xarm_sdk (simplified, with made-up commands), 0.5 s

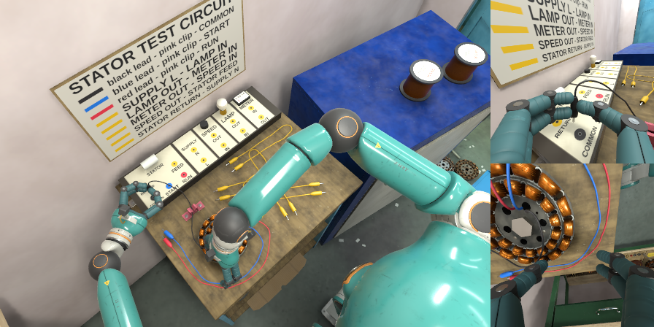R 440 182 61, 5 25 -97, -97 23 1, 72, tips 0 -46 146, 12 44 146, -12 44 146. L 730 166 93, 45 -88 -16, -89 -42 -19, 4, tips 0 14 130, 12 -6 131, -12 -7 132. Base. Camera 253 241 942, 34 -32 -88, -73 -68 -3
right.set_servo_cartesian([440.1, 182.3, 60.9, 179.5, 14.6, -103.3])
right.set_gripper_position(488)
right.move_thumb(0.0, -45.5, 145.7)
right.move_index(11.5, 44.0, 146.4)
right.move_middle(-11.5, 44.0, 146.4)
left.set_servo_cartesian([729.7, 166.3, 93.3, -130.7, -75.6, -112.8])
left.set_gripper_position(26)
left.move_thumb(0.0, 14.2, 130.3)
left.move_index(11.5, -6.2, 131.0)
left.move_middle(-11.5, -7.4, 131.8)
base.move(0.0, 0.0, 0.0)

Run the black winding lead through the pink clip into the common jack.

right.set_servo_cartesian([440.0, 182.2, 60.4, 179.5, 14.6, -103.3])
right.move_thumb(0.0, -44.9, 145.8)
right.move_index(11.5, 43.9, 146.4)
right.move_middle(-11.5, 43.9, 146.4)
left.set_servo_cartesian([729.0, 166.8, 90.2, -166.0, -83.5, -75.3])
left.set_gripper_position(0)
left.move_thumb(0.0, -0.9, 119.3)
left.move_index(11.5, 1.8, 125.9)
left.move_middle(-11.5, 8.6, 120.8)
base.move(-0.1, 0.0, 0.0)
